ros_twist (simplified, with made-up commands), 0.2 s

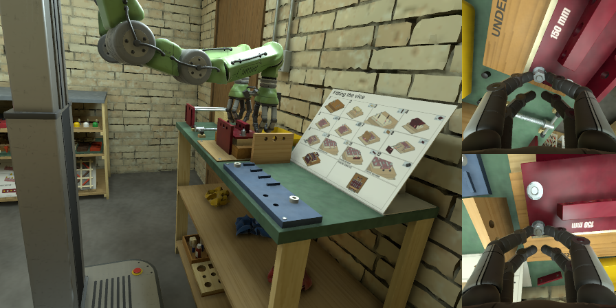R 578 -84 953, -1 0 -100, 6 100 0, 14, tips 19 -15 147, 18 15 147, -18 11 146, -18 -11 146. L 553 94 951, 0 0 -100, -92 -39 0, 16, tips 18 16 146, 18 -16 147, -18 -12 146, -18 12 147. Base. Camera 92 -975 1153, 37 88 -29, 93 -36 8

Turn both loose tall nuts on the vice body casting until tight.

right_twist: {linear: {x: -0.006, y: -0.025, z: -0.004}, angular: {x: 0.00, y: 0.01, z: -1.49}}
right_gripper: {position: 0.000}
right_thumb: {thumb_x: 0.000, thumb_y: 0.065, thumb_z: -0.036}
right_index: {index_x: 0.000, index_y: -0.091, index_z: -0.060}
right_middle: {middle_x: 0.000, middle_y: -0.087, middle_z: -0.056}
right_ring: {ring_x: 0.000, ring_y: 0.088, ring_z: -0.056}
left_twist: {linear: {x: 0.025, y: 0.005, z: -0.001}, angular: {x: 0.00, y: 0.01, z: -1.51}}
left_gripper: {position: 0.000}
left_thumb: {thumb_x: 0.000, thumb_y: -0.090, thumb_z: -0.045}
left_index: {index_x: 0.000, index_y: 0.120, index_z: -0.068}
left_middle: {middle_x: 0.000, middle_y: 0.107, middle_z: -0.068}
left_ring: {ring_x: 0.000, ring_y: -0.108, ring_z: -0.071}
cmd_vel: {linear: {x: 0.000, y: 0.000}, angular: {z: 0.00}}
